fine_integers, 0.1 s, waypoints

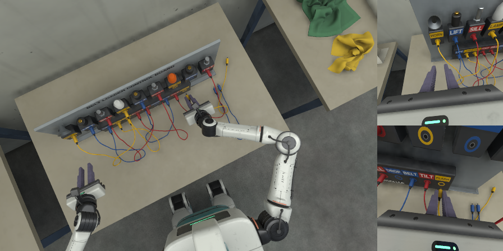R 655 -126 89, 70 9 -71, 13 -99 0, 12. L 488 381 239, 70 9 -70, 13 -99 0, 26. Base. Camera 398 -32 1284, 11 -4 -99, -34 -94 0
65456,-12648,8940,-28558,-1893,-11755,1245,48755,38120,23949,-28494,-1859,-11869,2646,0,0,0

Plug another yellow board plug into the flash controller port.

65870,-12730,8917,-28543,-1875,-11798,46,48753,38103,23927,-28513,-1766,-11780,2646,2,7,0
